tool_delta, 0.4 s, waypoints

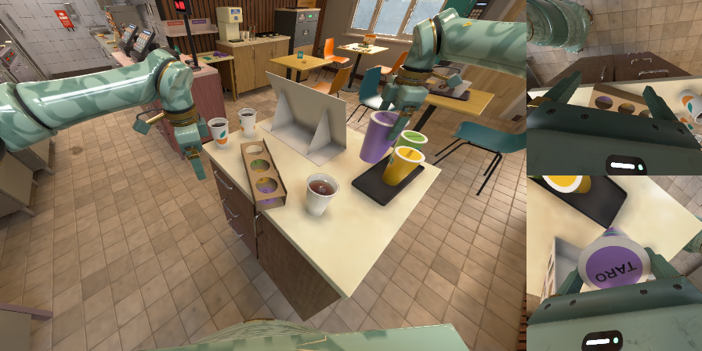R 363 268 472, 1 100 1, -14 1 -99, 99. L -179 317 371, 1 100 0, -36 1 93, 110. Base. Camera 564, 0 71 70, 100 0 0

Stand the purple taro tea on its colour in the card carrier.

R361532496500499494496 L501500500500500500500 B500500500
